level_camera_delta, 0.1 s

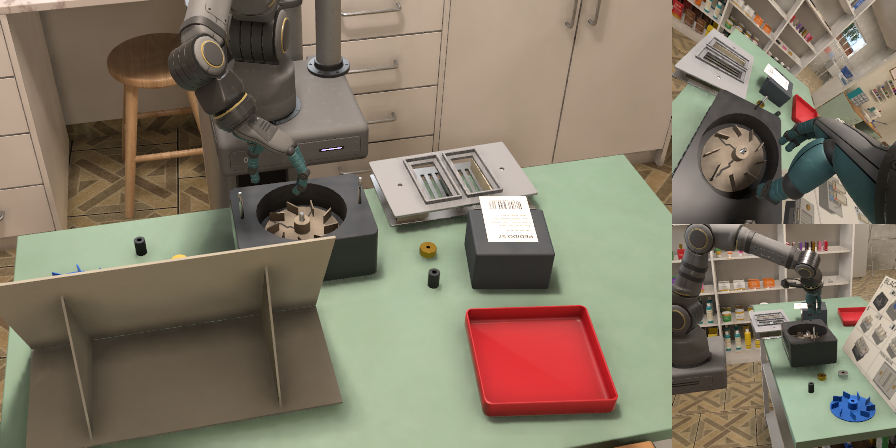R -93 809 1083, -1 100 -1, 95 0 -31, 56, tips 13 5 105, 20 73 105, 5 73 105. Base. Camera 1748, 0 64 77, 100 0 0

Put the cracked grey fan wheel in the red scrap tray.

R532539519500493500499t500500500i500500500m500500500
